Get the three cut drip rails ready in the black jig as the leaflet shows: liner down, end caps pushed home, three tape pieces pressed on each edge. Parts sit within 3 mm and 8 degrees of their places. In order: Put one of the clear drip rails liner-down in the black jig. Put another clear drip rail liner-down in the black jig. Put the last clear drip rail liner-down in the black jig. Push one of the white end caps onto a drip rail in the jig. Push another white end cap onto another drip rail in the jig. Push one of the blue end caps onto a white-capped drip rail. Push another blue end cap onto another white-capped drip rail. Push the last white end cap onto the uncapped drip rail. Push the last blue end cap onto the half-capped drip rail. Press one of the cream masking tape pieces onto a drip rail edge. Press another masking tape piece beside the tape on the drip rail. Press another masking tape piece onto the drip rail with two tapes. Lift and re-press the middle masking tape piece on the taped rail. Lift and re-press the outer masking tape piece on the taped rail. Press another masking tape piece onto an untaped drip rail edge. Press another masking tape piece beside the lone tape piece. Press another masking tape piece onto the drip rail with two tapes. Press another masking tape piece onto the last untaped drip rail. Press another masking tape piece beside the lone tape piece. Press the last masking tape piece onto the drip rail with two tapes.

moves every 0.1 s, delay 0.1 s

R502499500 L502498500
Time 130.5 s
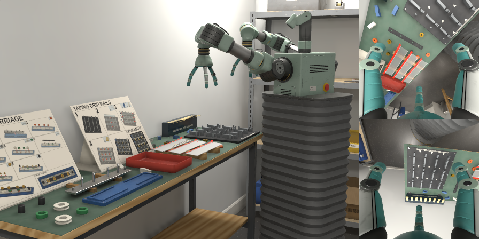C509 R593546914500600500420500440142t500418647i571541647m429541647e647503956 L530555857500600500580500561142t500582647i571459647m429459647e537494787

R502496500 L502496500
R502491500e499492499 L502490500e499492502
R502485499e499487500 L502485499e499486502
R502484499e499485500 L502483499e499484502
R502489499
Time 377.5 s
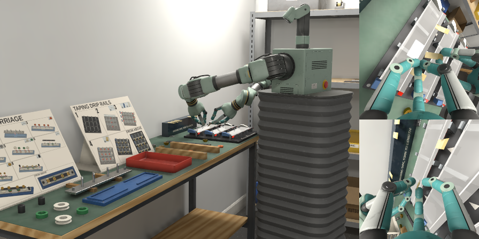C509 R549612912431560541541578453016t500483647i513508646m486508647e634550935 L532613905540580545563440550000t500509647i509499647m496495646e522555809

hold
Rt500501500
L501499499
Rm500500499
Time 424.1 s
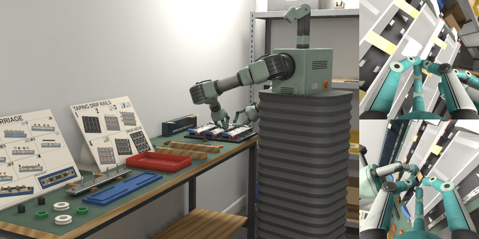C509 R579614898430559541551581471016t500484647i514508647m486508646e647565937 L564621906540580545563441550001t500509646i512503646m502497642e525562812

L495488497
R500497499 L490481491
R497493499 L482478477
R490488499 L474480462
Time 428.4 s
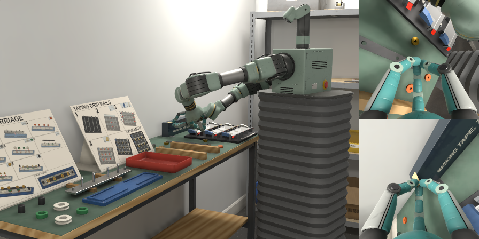C509 R494613897418534545530594484002t500489648i507504648m492504647e600559894 L528611846540580545563441550001t500509646i511502647m500495645e520547753

Rt500509496i492495495m507496495
Rt500508497
R503496500
R503492499
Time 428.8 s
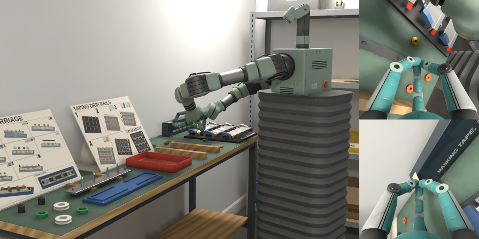C509 R494613897418534545530594484000t500491647i506504646m493504646e600559894 L528611846540580545563441550001t500509646i511502647m500495645e520547753

R506487498
R510482496
R521481491499500500500
R534484487499500499500
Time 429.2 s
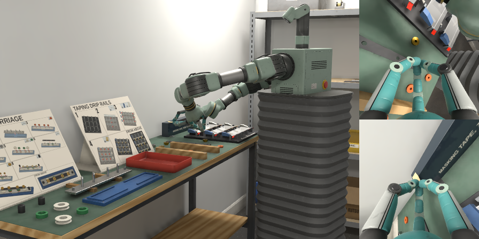C509 R494610896418534545530594484000t500492647i506504646m493504646e601557896 L528612846540580545563441550001t500509646i511502647m500495645e520547753

R550491485498500497500
R564496486497500494500 L502499501
R574500488496500492500 L505499507i495502498
R579502489495500491500e531506539 L509500514
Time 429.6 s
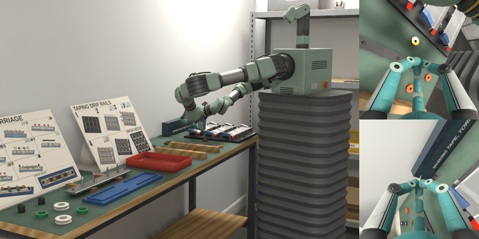C509 R508607892419538544533593482000t500492647i506504646m493504646e606556906 L528611846540580545563441550001t500509646i511502647m500495645e520547753

R582504491494500490500e532507536 L515500526
R582504491494500490500 L521501536
R582506491495500490500 L525501544
R579507491495501490500 L528502548
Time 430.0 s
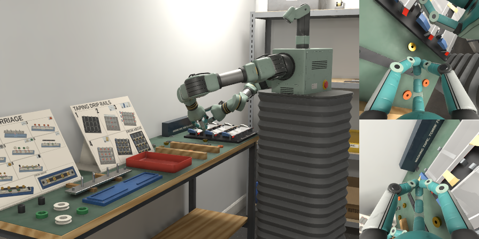C509 R533608889423549541542587476000t500492647i506504646m493504646e617558919 L532612853540580544563441550001t500509646i511502647m500495645e519549759

R569510492496501492500 L528501548
R557514493497501494500 L527501546
R540515495 L522501538
R526513496 L516501529
